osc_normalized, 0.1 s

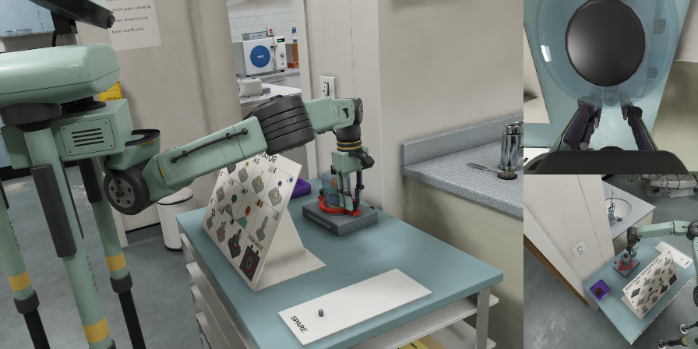R 753 112 85, 1 0 -100, 96 27 1, 29. Base. Camera 370 -918 547, 13 94 -32, 98 -18 -12

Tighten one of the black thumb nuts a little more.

[0.000, 0.000, 0.000, 0.004, -0.012, 0.345, 0.37, 0.000, 0.000, 0.000]
